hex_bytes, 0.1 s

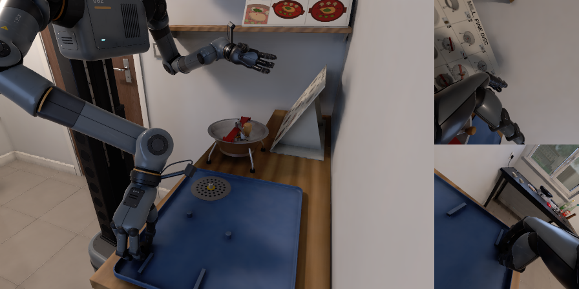R -164 445 391, -1 100 1, -38 0 -92, 22, tips 17 29 123, 25 67 124, 6 67 124, -13 40 63. L 128 113 878, 8 -17 -98, -91 -42 0, 96, tips 17 13 122, 29 -106 123, 6 -107 125, -18 -107 121. Base. Camera 467, 0 45 89, 100 1 0

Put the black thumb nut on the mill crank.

800800800800800800EE68008008008008008008008008008008007EE800800800800800800000800800800800800800800800800800800800800800800
